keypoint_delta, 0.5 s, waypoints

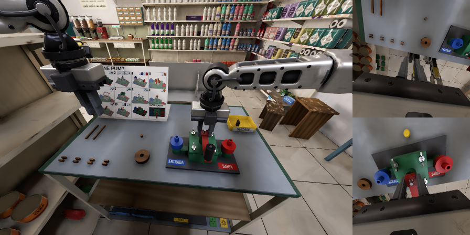R 104 314 307, 0 100 0, 100 0 -8, 26. L -230 189 275, 0 100 1, 100 0 -8, 16. Base. Head -3 38. Camera 451, 0 62 79, 100 0 0

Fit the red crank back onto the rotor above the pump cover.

R500499500484500500516500497 L499500500 B500500500 E500499
